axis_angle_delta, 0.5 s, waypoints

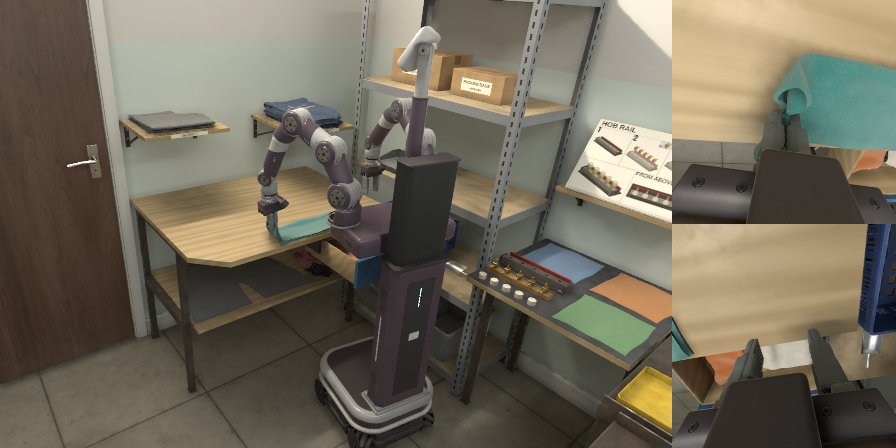R 448 -181 916, -6 -1 -100, 18 -98 0, 51. L 359 345 860, 3 -12 -99, 17 -98 13, 7. Base. Camera -1321 1018 1744, 78 -45 -43, -47 -88 6

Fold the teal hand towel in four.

right position: 0.0 0.0 0.0
left position: 0.6 -5.1 5.7; rotation: 0.99 0.12 0.03 4.2; gripper: 0.4
base: 0.0 0.0 0.0
